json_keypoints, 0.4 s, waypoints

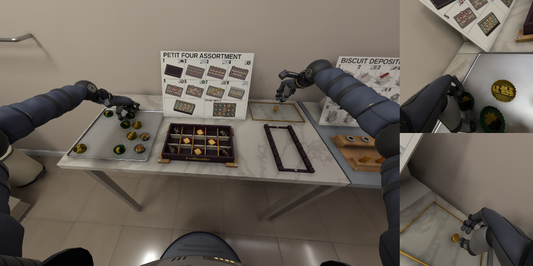R 741 -377 77, 1 0 -100, 100 -3 1, 14, tips 15 32 124, 24 62 125, 7 61 125, -10 40 66, -21 39 59. L 666 379 9, 1 0 -100, -82 57 -1, 29, tips 15 -17 107, 16 -77 108, 6 -44 74, -9 -40 66, -21 -39 60. Base. Head 2 48. Camera 129 3 490, 67 3 -74, 4 -100 0
{"right": {"points": [740.2, -377.0, 196.7, 723.8, -376.5, 76.6, 758.0, -377.5, 76.8], "thumb": [15.4, 32.1, 124.2], "index": [23.8, 61.6, 125.5], "middle": [6.8, 61.2, 125.1], "ring": [-9.9, 40.2, 66.0], "little": [-21.2, 39.0, 59.3]}, "left": {"points": [665.8, 379.4, 128.7, 646.4, 393.0, 8.5, 686.4, 365.5, 8.8], "thumb": [15.5, -17.1, 106.6], "index": [15.9, -77.5, 107.9], "middle": [6.3, -43.7, 74.3], "ring": [-9.5, -39.9, 66.2], "little": [-21.1, -38.9, 59.9]}, "base": [0.0, 0.0, 0.000], "head": [0.040, 0.837]}

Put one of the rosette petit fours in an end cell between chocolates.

{"right": {"points": [739.6, -376.6, 196.7, 723.3, -376.1, 76.6, 757.3, -377.1, 76.8], "thumb": [15.4, 32.0, 124.2], "index": [24.4, 61.9, 125.8], "ring": [-10.0, 40.1, 64.9], "little": [-21.0, 39.0, 59.3]}, "left": {"points": [666.1, 378.9, 129.1, 648.9, 390.9, 9.0, 684.4, 366.5, 9.2], "thumb": [16.2, -20.7, 106.2], "index": [16.6, -72.2, 106.7], "middle": [6.4, -43.7, 73.8], "ring": [-9.5, -39.9, 65.2], "little": [-21.0, -38.9, 58.9]}, "head": [0.030, 0.845]}
